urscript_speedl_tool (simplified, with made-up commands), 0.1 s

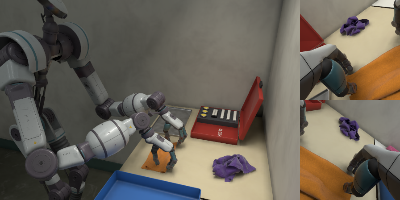R 63 768 1053, -1 100 0, 95 1 -32, 37, tips 21 29 153, 30 87 154, 6 87 154. L 132 767 1261, -1 100 0, -95 -1 32, 38, tips 22 -29 153, 30 -87 155, 6 -87 154. Base. Camera 802, 0 38 92, 100 0 0

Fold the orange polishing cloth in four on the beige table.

right: speedl(in_tool([0.000, -0.008, 0.019, 0.00, 0.00, 0.00]), a=5)
right: rq_move(175)
right: set_thumb([0.000, 0.000, 0.000])
right: set_index([0.000, 0.000, 0.000])
right: set_middle([0.000, 0.000, 0.000])
left: speedl(in_tool([0.001, -0.001, 0.030, 0.00, 0.00, 0.00]), a=5)
left: rq_move(172)
left: set_thumb([0.000, 0.000, 0.000])
left: set_index([0.000, 0.000, 0.000])
left: set_middle([0.000, 0.000, 0.000])
set_base([0.000, 0.000, 0.00])
